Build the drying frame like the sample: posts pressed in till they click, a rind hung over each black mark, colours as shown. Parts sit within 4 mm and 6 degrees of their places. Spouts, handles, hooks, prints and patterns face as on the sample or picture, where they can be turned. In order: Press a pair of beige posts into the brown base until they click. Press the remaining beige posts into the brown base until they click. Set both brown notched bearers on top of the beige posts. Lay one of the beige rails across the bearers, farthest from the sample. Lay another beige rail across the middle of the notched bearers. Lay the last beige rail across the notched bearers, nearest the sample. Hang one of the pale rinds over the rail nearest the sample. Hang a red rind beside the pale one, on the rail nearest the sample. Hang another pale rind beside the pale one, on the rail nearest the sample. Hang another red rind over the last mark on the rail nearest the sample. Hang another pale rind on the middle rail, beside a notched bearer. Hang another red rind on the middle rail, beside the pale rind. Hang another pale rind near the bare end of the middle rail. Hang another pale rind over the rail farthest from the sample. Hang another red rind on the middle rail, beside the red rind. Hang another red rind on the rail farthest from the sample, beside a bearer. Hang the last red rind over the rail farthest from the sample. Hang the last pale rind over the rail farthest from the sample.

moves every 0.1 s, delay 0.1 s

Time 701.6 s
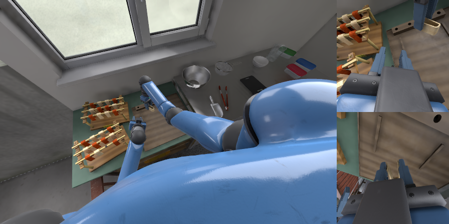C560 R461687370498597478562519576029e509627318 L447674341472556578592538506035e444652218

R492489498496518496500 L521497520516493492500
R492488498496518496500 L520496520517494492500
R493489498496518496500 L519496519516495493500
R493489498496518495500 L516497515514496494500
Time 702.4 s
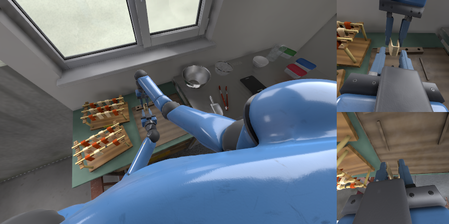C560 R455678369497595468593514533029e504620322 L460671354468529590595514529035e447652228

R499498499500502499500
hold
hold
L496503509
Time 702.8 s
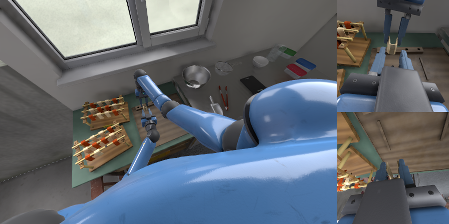C560 R454677369497595468595513529029e504619323 L460671354468530590595514529035e447652228

L492505518501499499500
L492505520
L493505517501500499500
L496503510
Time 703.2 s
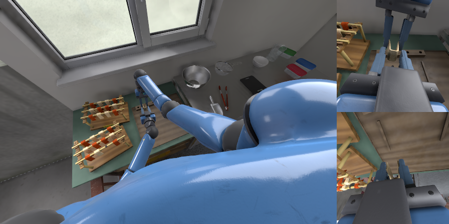C560 R454677369497595468595513529029e504619323 L457674361468529590595512530035e449652232

hold
hold
L500499499500500500486
hold
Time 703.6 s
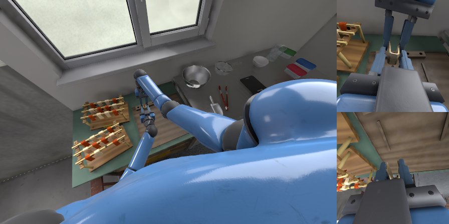C560 R454677369497595468595513529029e504619323 L456674363468529590595512530035e449652234

hold
hold
hold
hold
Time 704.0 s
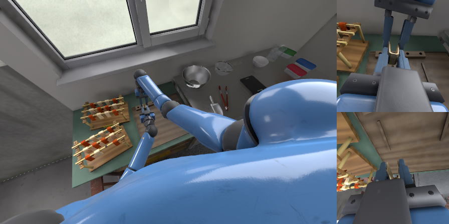C560 R454677368497595468595513529029e504619323 L456674363468529590595512530023e449652234

R501500500500500500514
hold
hold
hold
hold
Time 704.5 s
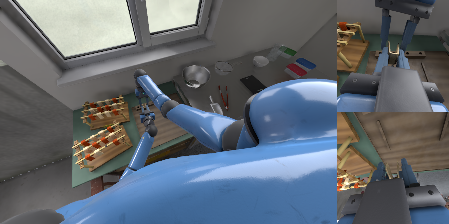C560 R455677369497595468595513529043e504619323 L456674363468529590595512530023e449652234

hold
R499500501 L501499498
R498501506 L504496490
R499503511500500500527 L506494481499500500500
R511507515 L500495479494501503500
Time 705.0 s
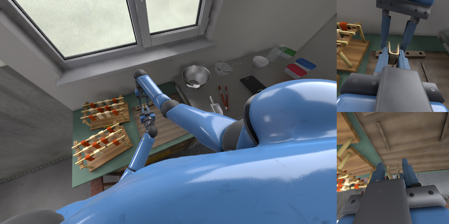C560 R454678370497595468595513529043e503617324 L457673361468529590595512530023e449652233

R526511517 L492498481488503507500
R534513516 L487499481485505509500
R537513514 L485499479484505509500
R538512514 L483498477485506508500
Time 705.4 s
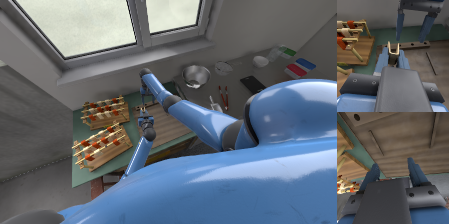C560 R463682377497595467595513529070e507616328 L455672352469540586594524523023e446652226

R536511513 L480497476485506508500
R528509510 L477496475485506508500
R520507508 L475496474485507508500
R511504504 L474496473485508507500
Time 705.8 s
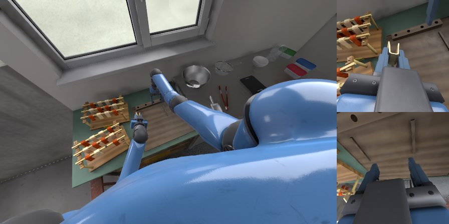C560 R478687382496594467595514529070e514618330 L446671342471555578592539507023e444652219

L474495472485508507500
L474495472485508507500
L474495472486509506500
L474495472486509506500
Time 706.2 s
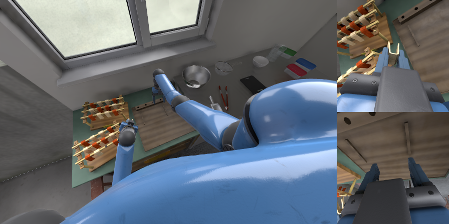C560 R481688383497595468595513529070e516618331 L435669329474569567587547486023e445652213

L474495472485509506500
L474496472485510505500
L474497472486510504500
L475498472486510504500
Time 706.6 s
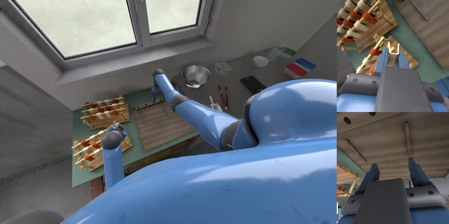C560 R481688383497595468595513529070e516618331 L423667317477581555579548463023e448651212

L475499473485511504500
L476500473486511503500
L476503474486511503500
L477506474486512502500
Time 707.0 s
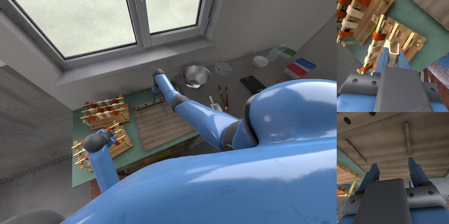C560 R481688383497595468595513529070e516618331 L412667304481590540569541441023e449652215

L479507475486512501500
L482508478488510501500
L486508484491507501500
L493504492
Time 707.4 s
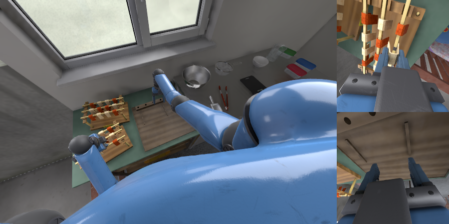C560 R481688383497595468595513529070e516618331 L403670294485596525556529423023e449652219

L498501497499501500500
hold
hold
L498510504495499498500
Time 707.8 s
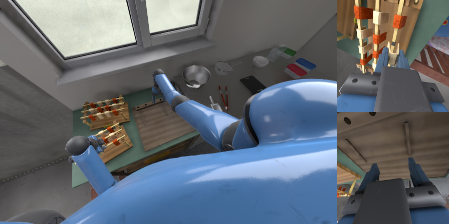C560 R481688383497595468595513529070e516618331 L401671291486597522554526420023e449652220

L496522507491498495500
L496530506489499493500
L497532504490499493500
L498527502492500494500
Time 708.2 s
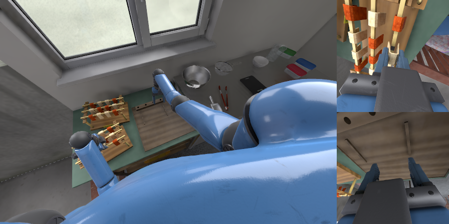C560 R481688383497595468595513529070e516618331 L400679293492599511556513418023e445652226

L499518501494500496511
L500509499
hold
L500500500500500500500
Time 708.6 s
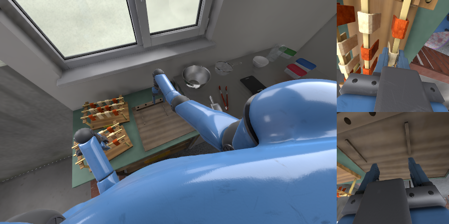C560 R481688383497595468595513529070e516618331 L400688294498600501557502418024e443652229

L500498501501500500500
L500491500504500502500
L501483499507500505500
L503473496509500507500
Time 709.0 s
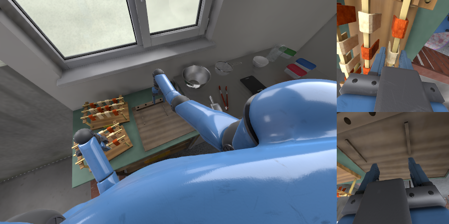C560 R481688383497595468595513529070e516618330 L400687294497600504557505418034e443652228

L503464493511500508536
L499460491512500508500
L495461491512500508500
L492469493510500506500
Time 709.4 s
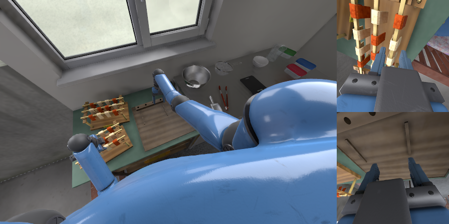C560 R481688383497595468595513529070e516618331 L400672292486597520555524420034e448652221

L491478495507500504500
L494488497504500503500
hold
hold
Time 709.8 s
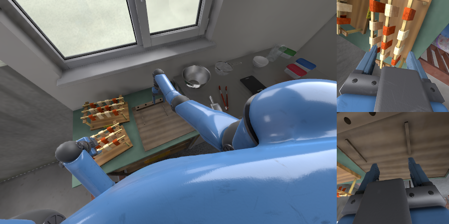C560 R481688383497595468595513529070e516618331 L397662289479593531553537424070e450652219

L500500500
hold
hold
hold
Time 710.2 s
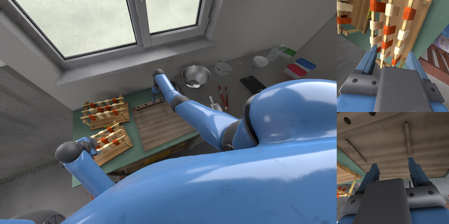C560 R481688383497595468595513529070e516618331 L397662289479593531553538424070e450652219

hold
hold
hold
hold
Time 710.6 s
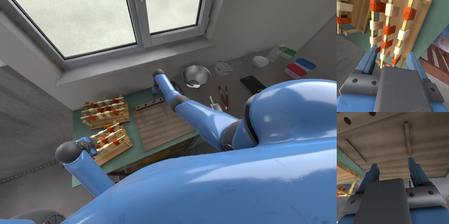C560 R481688383497595468595513529070e516618331 L397662289479593531553537424070e450652219

done
